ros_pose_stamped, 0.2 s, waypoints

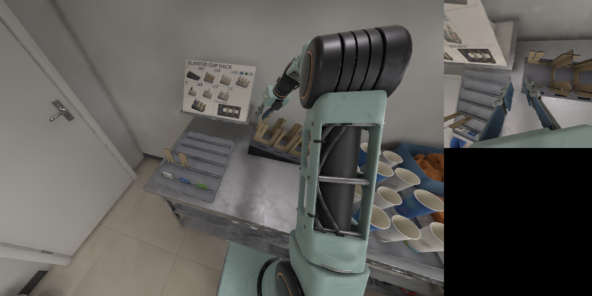R 666 154 1127, 33 28 -90, 37 -92 -16, 27. Base. Head 17 47. Camera -4 159 1570, 65 20 -73, 29 -96 0
pose: {position: {x: 0.6665, y: 0.1540, z: 1.1274}, orientation: {x: -0.961, y: -0.168, z: -0.190, w: 0.115}}
gripper: {position: 0.0270}
base: {forward: 0.0000, left: 0.0000, turn_left: 0.000}
head: {pan: 0.297, tilt: 0.819}

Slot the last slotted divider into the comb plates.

pose: {position: {x: 0.6349, y: 0.2060, z: 1.1214}, orientation: {x: -0.945, y: -0.240, z: -0.186, w: 0.121}}
base: {forward: -0.0002, left: 0.0001, turn_left: 0.000}
